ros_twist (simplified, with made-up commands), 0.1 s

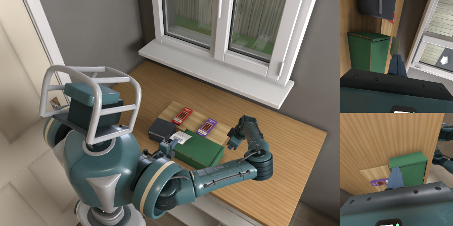R 538 -233 928, 0 26 -96, -100 -2 -1, 0. L 415 2 929, 97 7 -25, 25 0 97, 0. Base. Camera -254 -514 2021, 54 43 -72, 59 -81 -5

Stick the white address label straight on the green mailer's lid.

right_twist: {linear: {x: 0.000, y: 0.000, z: 0.000}, angular: {x: 0.00, y: 0.00, z: 0.00}}
right_gripper: {position: 0.000}
left_twist: {linear: {x: 0.105, y: -0.216, z: -0.007}, angular: {x: 0.02, y: 0.01, z: -0.12}}
left_gripper: {position: 0.000}
cmd_vel: {linear: {x: 0.000, y: 0.000}, angular: {z: 0.00}}
